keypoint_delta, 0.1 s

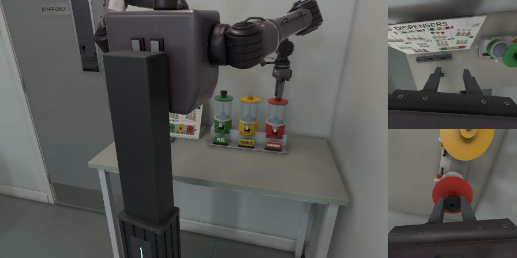R 393 350 1220, 0 100 0, -1 0 100, 31. L -81 231 1386, 0 100 0, 90 0 -44, 45. Base. Camera 1491, -1 39 92, 100 2 0

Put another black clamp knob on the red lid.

R500501500491499534511500468 L500500500 B500500500
